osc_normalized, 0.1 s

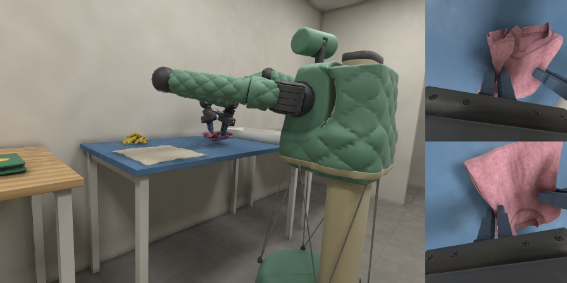R 726 42 876, -31 0 -95, -95 -1 31, 7. L 622 42 877, 31 0 -95, 95 0 31, 7. Base. Camera -431 1152 1040, 71 -69 -14, -69 -72 4

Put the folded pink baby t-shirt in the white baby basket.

[-0.001, -0.067, 0.070, 0.000, 0.000, 0.000, 0.87, 0.004, -0.066, 0.065, 0.000, 0.000, 0.000, 0.91, 0.000, 0.000, 0.000]
